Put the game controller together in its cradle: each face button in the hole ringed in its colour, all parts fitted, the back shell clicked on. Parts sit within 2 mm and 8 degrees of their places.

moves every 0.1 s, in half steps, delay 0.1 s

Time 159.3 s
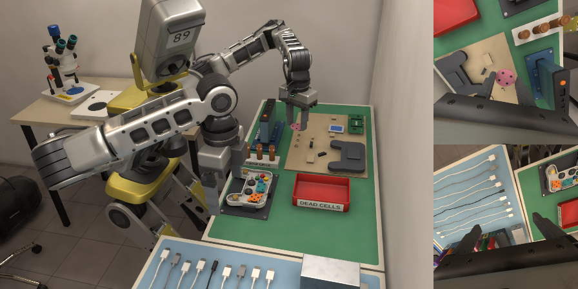C533 R493624398500600500539500592110e424588385 L546655508500600500434500575042e540603581

L417504408e517472405
L419512408e513478398
L422524409
L425536414
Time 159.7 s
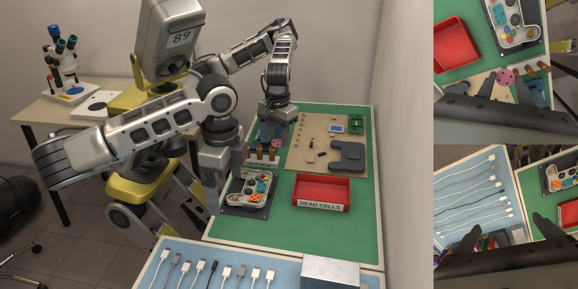C533 R493624398500600500539500592110e424588385 L528657488500600500434500575042e544597561

L440548435
L461552455
L480548477
L492538488
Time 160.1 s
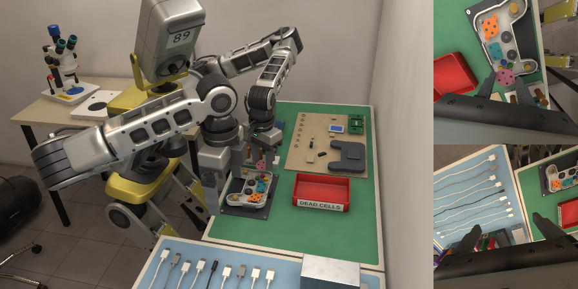C533 R493624398500600500539500592110e424588385 L517668475500600500434499575042e544600540

L497526497
L500516500
hold
hold
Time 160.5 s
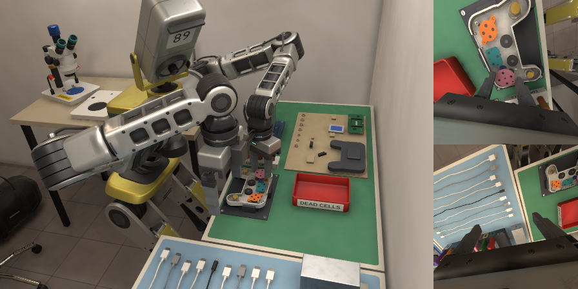C533 R493624398500600500539500592110e424588385 L516672475500600500434500575042e545602539

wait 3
L500504500
L500508500
L498512501
L498512501
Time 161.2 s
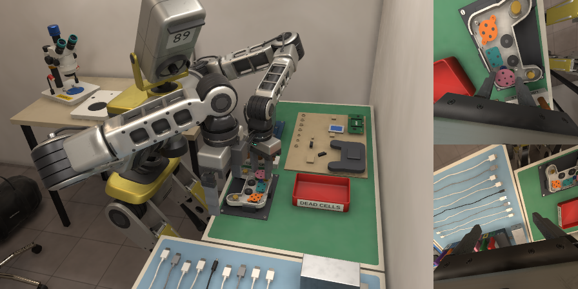C533 R493624398500600500539500592110e424588385 L516673475500600500434500575042e545602539

L500510500
L500508500
hold
L500502500
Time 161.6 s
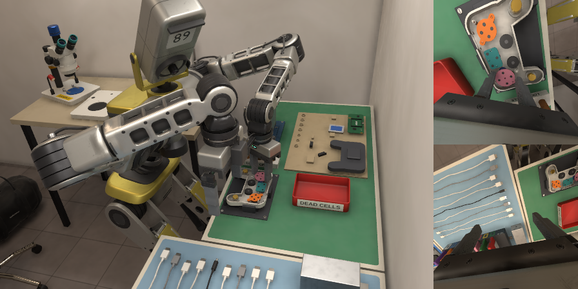C533 R493624398500600500539500592110e424588385 L516675475500600500434500575042e545603539

hold
hold
L500500500500498500510
hold
hold
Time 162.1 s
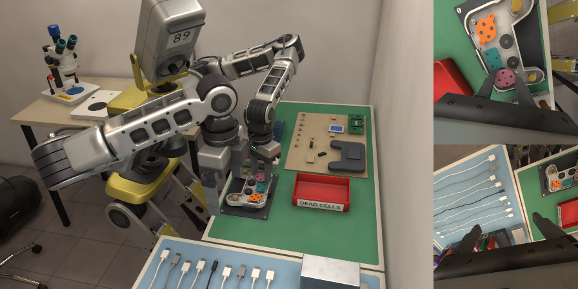C533 R493624398500600500539500592110e424588385 L516675475500600500434500575051e545603539

L500500500500500500495
hold
hold
hold
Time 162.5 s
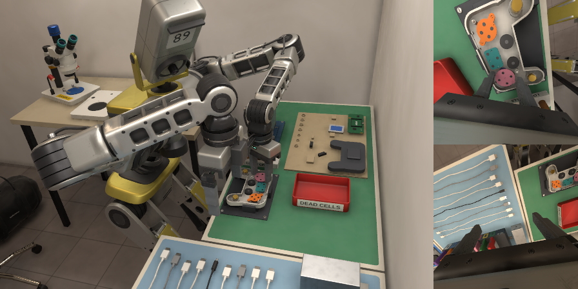C533 R493624398500600500539500592110e424588385 L516675475500600500434500575046e545603538

hold
L500496500
L500490500
L502480501
L503468503
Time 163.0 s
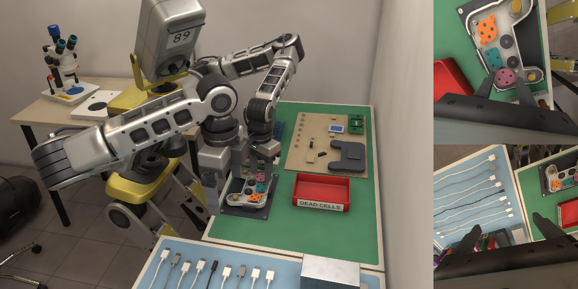C533 R493624398500600500539500592110e424588385 L516674475500600500434500575046e545603539

L514456512500496500500e495472525
L532448528500490500500
L553452549500482500475
L568462565500476500500
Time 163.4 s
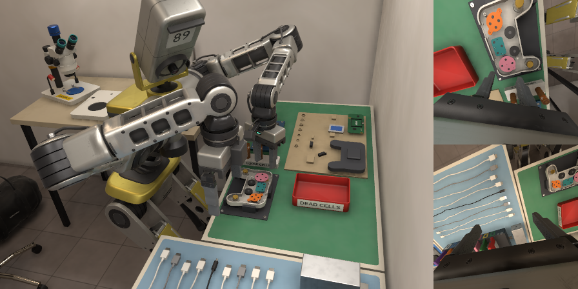C533 R492624398500600500539500592110e424588385 L523663480500600500428500570034e545597549

L579472574500472500500
L583484579502470499500
L585496580502470499500
L585504579500470500500e485518580
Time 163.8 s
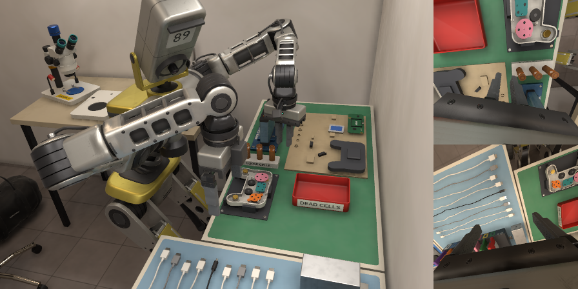C533 R493624398500600500539500592110e424588385 L538659495500600500417500555021e544599564

L585514579500472500500e482520572
L582526575502472499500e484524564
L571536566502476499500e487526548
L553544551502480499500
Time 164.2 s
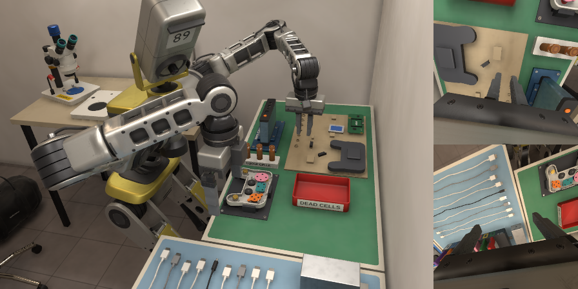C533 R493624398500600500539500592110e424588385 L555663511499600500407499537021e541603580

L535544531499488498500
L517540516499494498500
L506528506
L502518501
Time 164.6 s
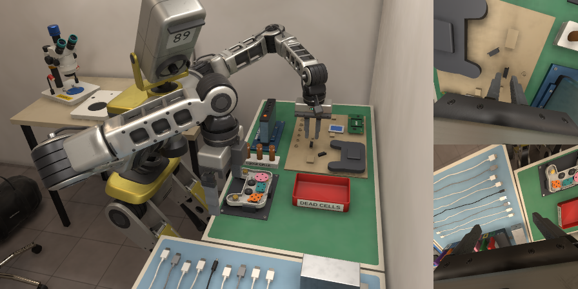C533 R493624398500600500539500592110e424588385 L562672517500600500404500529021e540609585

L500508500
hold
hold
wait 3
L499506498500498500500
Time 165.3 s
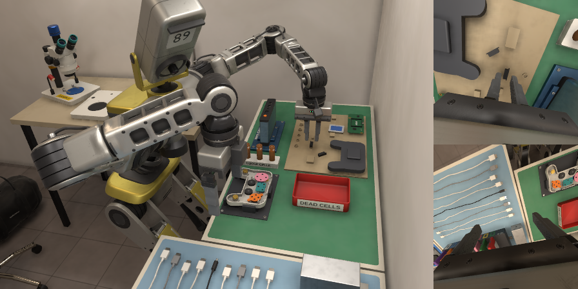C533 R493624398500600500539500592110e424588385 L562673517500600500404500529021e540609585

L499510498
L499514498
L500514500
L500514500
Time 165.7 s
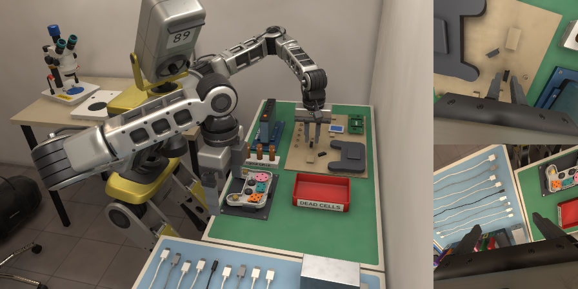C533 R493624398500600500539500592110e424588385 L562676517500600500404500528021e540610585

L500510500
L500506500
hold
L500502500
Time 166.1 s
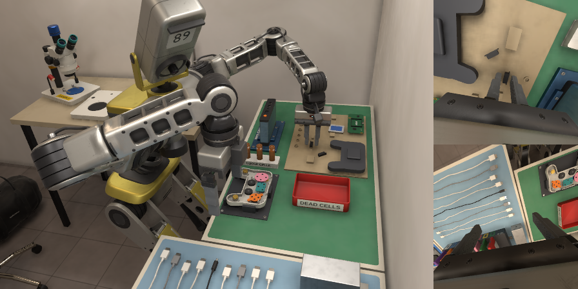C533 R493624398500600500539500592110e424588385 L562677517500600500404500528021e540611585

L500500500500500500489
L500500500
hold
hold
L500500500500500500497
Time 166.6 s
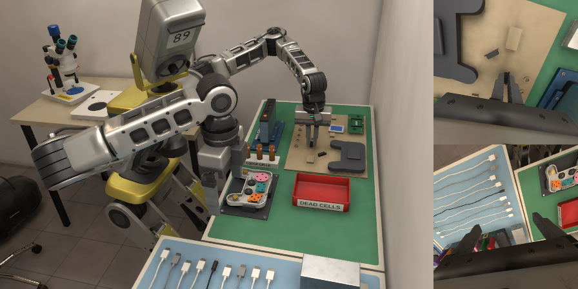C533 R493624398500600500539500592110e424588385 L562678517500600500404500528010e540611585

L500500500500500500506
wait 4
L500488500
L499474498
L493460490
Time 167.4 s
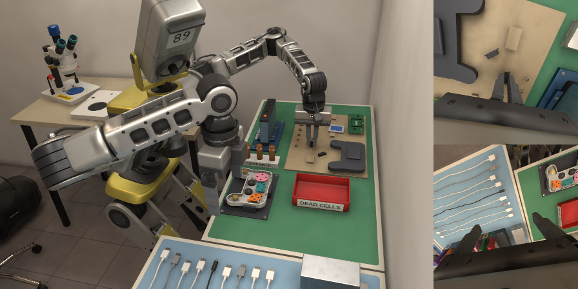C533 R493624398500600500539500592110e424588385 L562677517500600500404500528009e540611585

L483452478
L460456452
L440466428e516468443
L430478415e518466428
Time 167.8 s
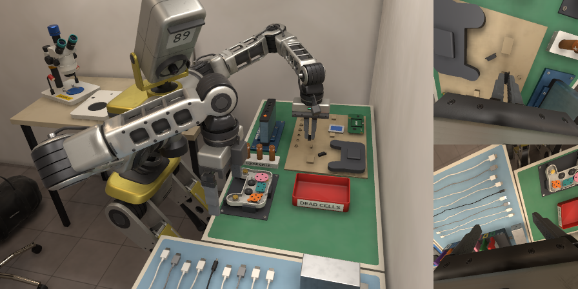C533 R493624398500600500539500592110e424588385 L558668512500600500404500528009e541607582

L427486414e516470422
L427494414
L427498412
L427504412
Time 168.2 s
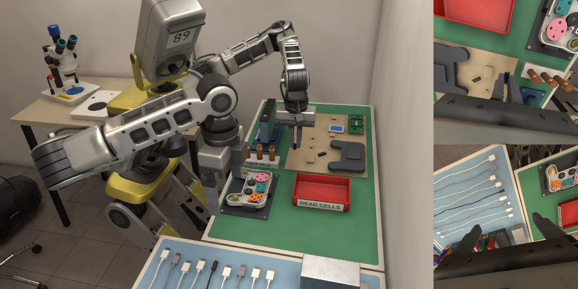C533 R493624398500600500539500592110e424588385 L542664494500600500404500528009e544600565

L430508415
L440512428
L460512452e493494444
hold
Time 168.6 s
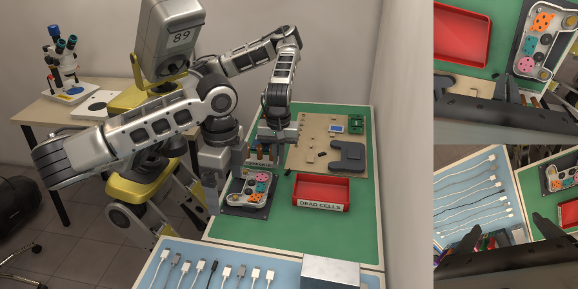C533 R493624398500600500539500592110e424588385 L527666475500600500404500529006e544598542

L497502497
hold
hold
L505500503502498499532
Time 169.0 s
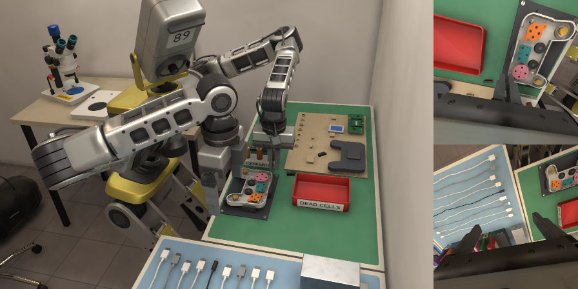C533 R493624398500600500539500592110e424588385 L526667473500600500404500528006e544598542

L510500505506496498500
L518502511510490497500
L529504518516486497500
L544508528524480495500
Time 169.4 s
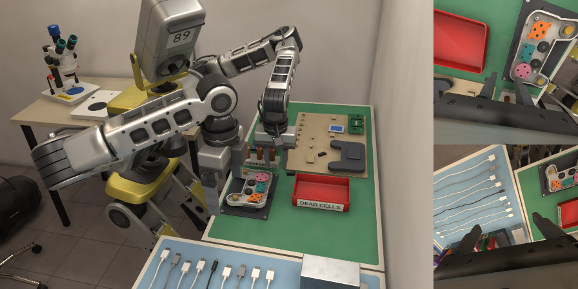C533 R493624398500600500539500592110e424588385 L528667475501600505403500523038e544598541

L554514534528476496500
L547526530526478496500
L532534522518484499500
L516534512510492499500
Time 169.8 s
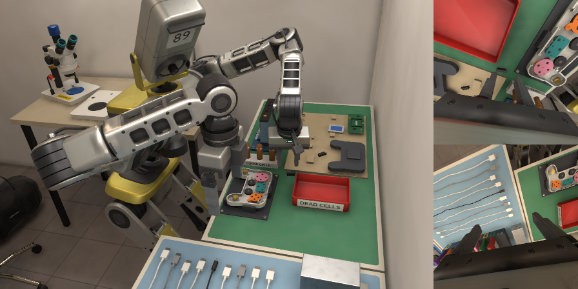C533 R493624398500600500539500592110e424588385 L537670481502598522400500509038e544599538

L506530505
L500522500
L499512498
hold
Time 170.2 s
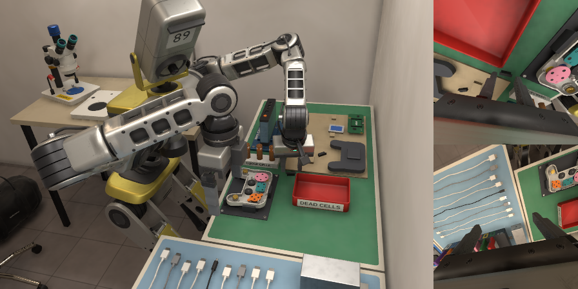C533 R493624398500600500539500592110e424588385 L539676482501596526400500506038e545602537

hold
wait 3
L501506502
L501512504499502498500
L499516504
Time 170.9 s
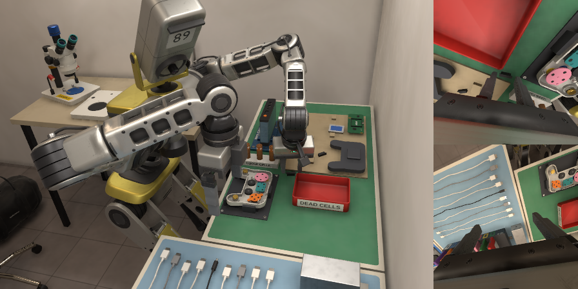C533 R493624398500600500539500592110e424588385 L539677482501597526400500506038e545603536

L499514502500502500500
L500514500
L502510499
L500506500
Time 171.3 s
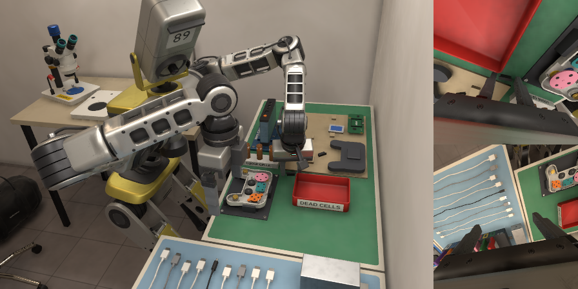C533 R493624398500600500539500592110e424588385 L539680483502597526400500507038e545604536

hold
L500502500
L500500500500500500492
L500500500
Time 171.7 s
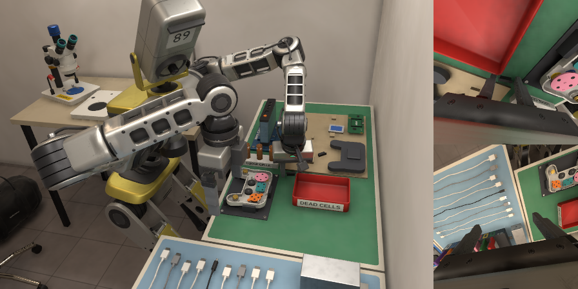C533 R493624398500600500539500592110e424588385 L539681483502597526400500507038e545605536

hold
hold
L500500500500500500496
hold
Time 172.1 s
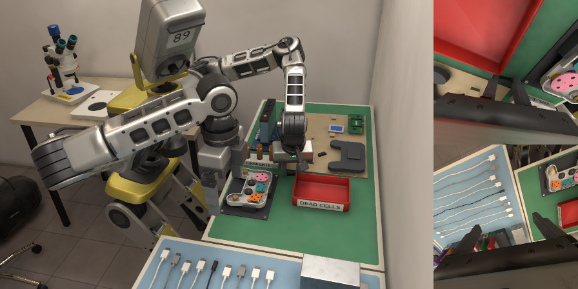C533 R493624398500600500539500592110e424588385 L539681483502597526400500507030e545605536

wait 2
L500486500
L500470500
L500448500498502501500
L502436501492504502500
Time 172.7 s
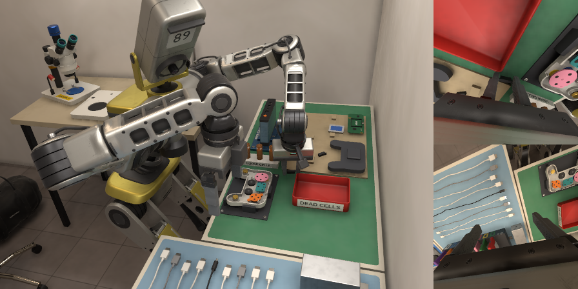C533 R493624398500600500539500592110e424588385 L540678483502597526400500507029e545603537

L509448508468516506500e502476581
L515472514444530509500
L517488520433536514500
L515496521433536521500
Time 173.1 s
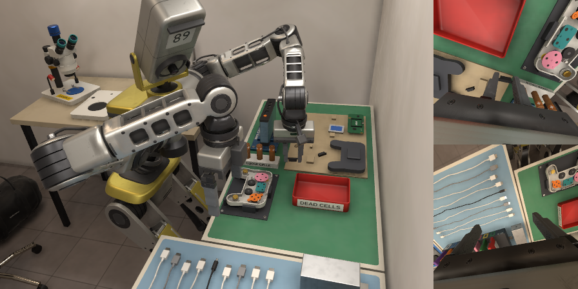C533 R492624398500600500539500592110e424588385 L541668484501600504402500519029e545600553

L510502520434536524500
L509504522435536528500
L510504524439536531500
L510506524442534535500
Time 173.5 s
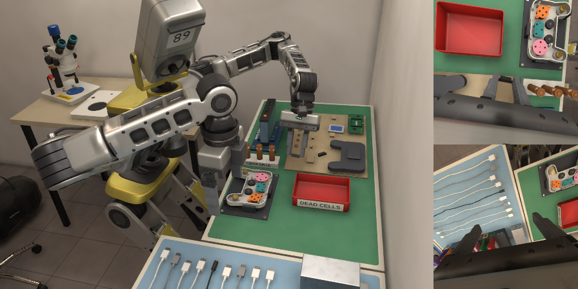C533 R493624398500600500539500592110e424588385 L543668489479589459411499545029e543616582

L506518521454528529500
L503530516469520520500
L500536508485510511500
L501538502495504504500
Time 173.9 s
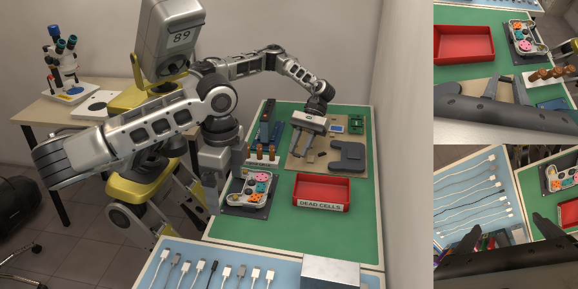C533 R493624398500600500539500592110e424588385 L545671493452564440422500562029e539629590

L499528498e503504495
L500518500
L500508500
L500508500
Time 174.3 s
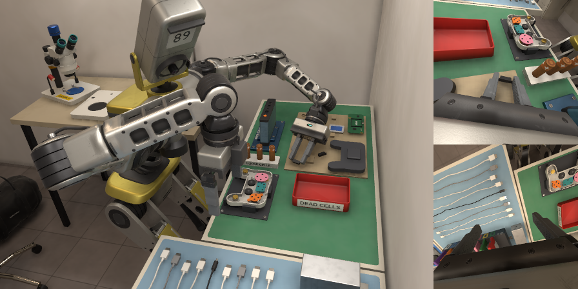C533 R493624398500600500539500592110e424588385 L545677493450562439423500563029e539631590

hold
L500504500
hold
hold
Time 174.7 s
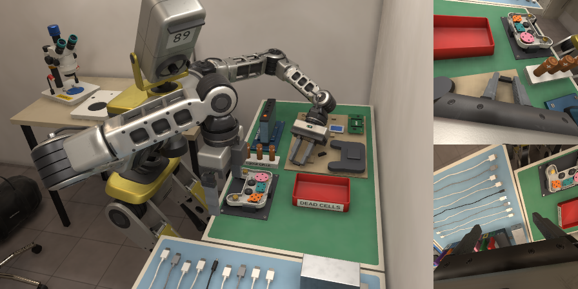C533 R493624398500600500539500592110e424588385 L545678493450562439423500563029e539632589

hold
L500500500500500500510
hold
L500500500500500500504
hold
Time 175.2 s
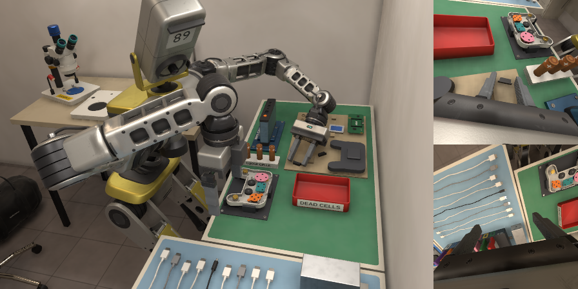C533 R493624398500600500539500592110e424588385 L545679493450562439423500563039e539632589

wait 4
L500492500
L500478500
L498466501501504498500
L499456502505512496500
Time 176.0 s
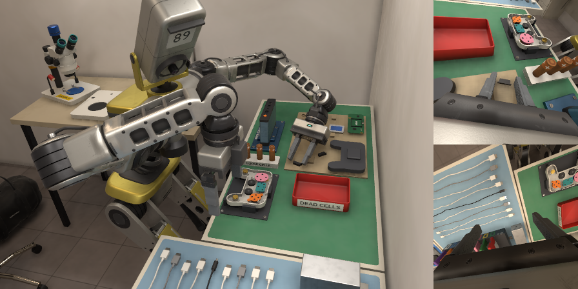C533 R493624398500600500539500592110e424588385 L545677493450562439423500563038e539631590

L497464503511528488482
L493484504518550478500
L494498506522566470500e537468424
L496504507523570466500e530466422
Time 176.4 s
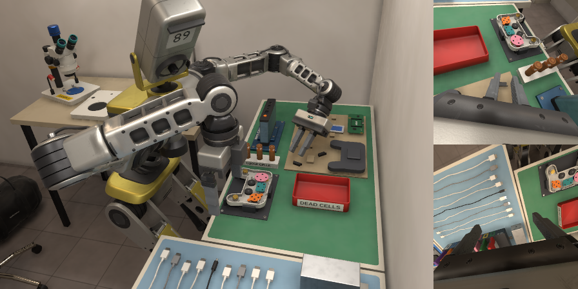C533 R493624398500600500539500592110e424588385 L544670494445571455437501578020e543627583

L500504506517570461500
L502504506511570461500
L503502503505570461500e509468453
L504504501500570458500
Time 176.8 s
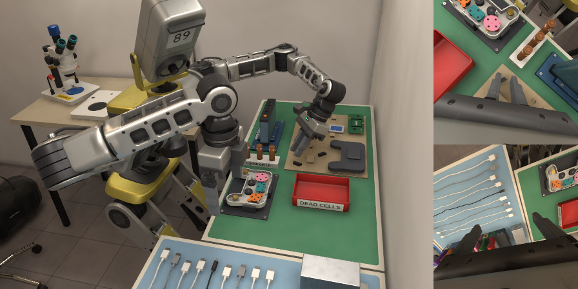C533 R493624398500600500539500592110e424588385 L544671495454588493485500599020e548620568

L506502498495570458500
L505504496490570461500
L505502494488564466500
L504502493485554473500
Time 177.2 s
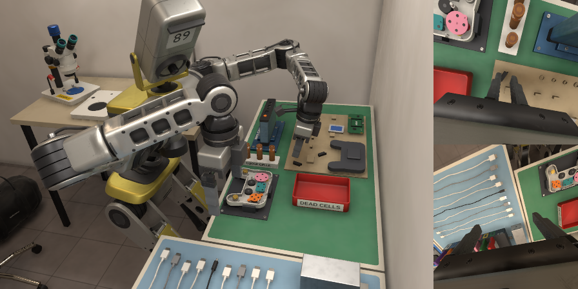C533 R493624398500600500539500592110e424588385 L545671495483598507536500593020e548616563

L505508494488538481500
L501518496493522490500
L499520498496510495500
L500516500
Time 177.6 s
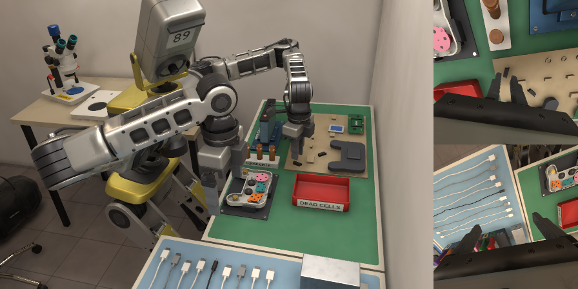C533 R493624398500600500539500592110e424588385 L546673494500600501562500578020e548616566

L501510502
hold
hold
hold
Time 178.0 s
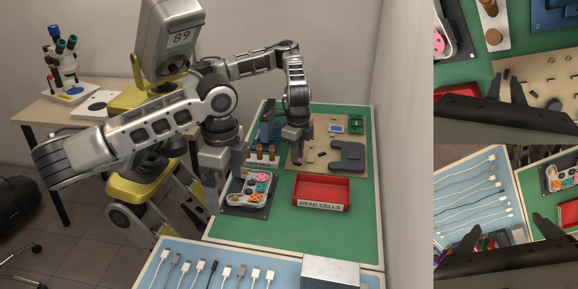C533 R493624398500600500539500592110e424588385 L546675494500600500563499577020e548617566

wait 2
L500504500
L500510500500498500500
L500514500
L500514500500498500500
L500512500
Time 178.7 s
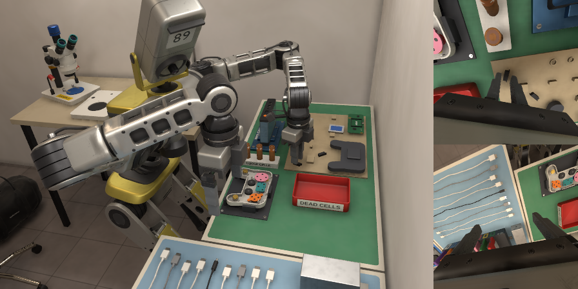C533 R493624398500600500539500592110e424588385 L546677494500600500563500578020e548618566

L500510500
L500506500
L500504500
hold
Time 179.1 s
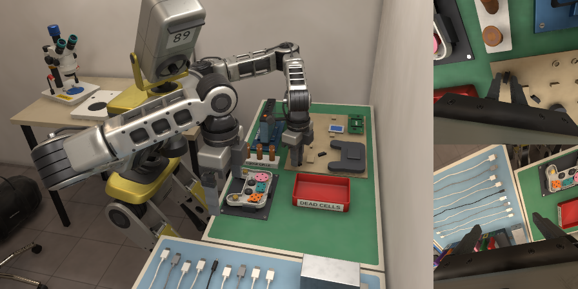C533 R493624398500600500539500592110e424588385 L546679494500600500562500578020e548619566

hold
L500500500500500500490
hold
hold
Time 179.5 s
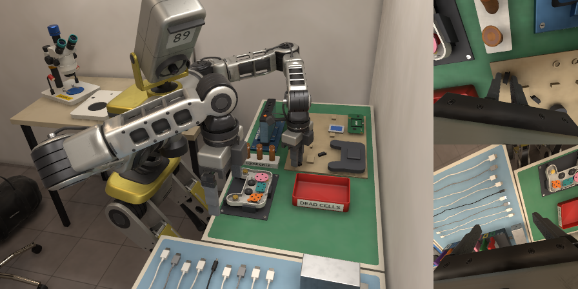C533 R493624398500600500539500592110e424588385 L546680494500600500562500578010e548619566

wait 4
L500500500500500500503
hold
L500500500500500500494
hold
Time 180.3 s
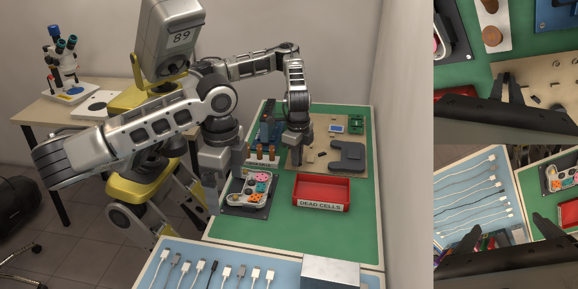C533 R493624398500600500539500592110e424588385 L546680494500600500562500578013e548619566

hold
hold
hold
L500488500e499486502
L500472500500498500500
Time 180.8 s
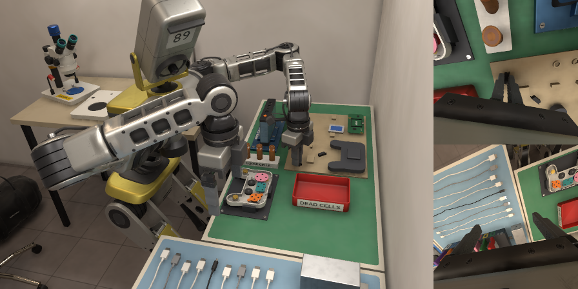C533 R493624398500600500539500592110e424588385 L546679494500600500562500578009e548619566

L496454495500488500500
L490446488500474500500
L481448479500454500500
L473460473500436500500
